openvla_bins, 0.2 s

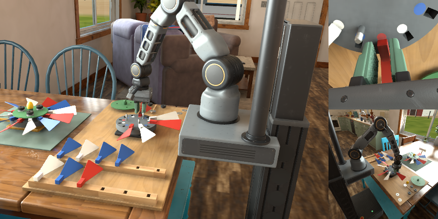R -108 3 1433, -4 93 35, -98 -11 16, 20. Base. Camera 1353, 4 -94 -35

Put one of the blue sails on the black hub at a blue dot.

128 115 117 128 128 128 81 128 128 128
